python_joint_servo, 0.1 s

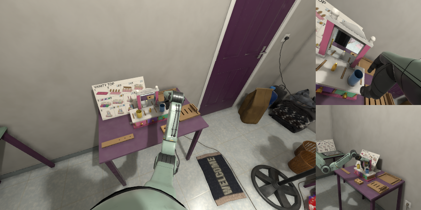R joints 36 33 93 14 -79 -14, 691 -357 183, 19 -5 -98, 93 -31 20, 33, tips 19 20 148, 19 92 150, 8 52 89, -13 48 79. Torso joints 580. Base. Head -23 43. Camera 106 -33 805, 67 -29 -69, -40 -92 0
arm.servo_j([0.632, 0.577, 1.618, 0.248, -1.381, -0.247])
arm.gripper.move(0.033)
arm.move_thumb(0.019, 0.020, 0.148)
arm.move_index(0.019, 0.092, 0.150)
arm.move_middle(0.008, 0.052, 0.089)
arm.move_ring(-0.013, 0.048, 0.079)
torso.move(0.580)
base.move(0.000, 0.000, 0.000)
head.move(-0.409, 0.759)

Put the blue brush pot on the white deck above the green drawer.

arm.servo_j([0.699, 0.573, 1.688, 0.294, -1.464, -0.281])
arm.move_thumb(0.019, 0.019, 0.149)
arm.move_index(0.019, 0.093, 0.150)
arm.move_ring(-0.013, 0.049, 0.079)
head.move(-0.409, 0.761)
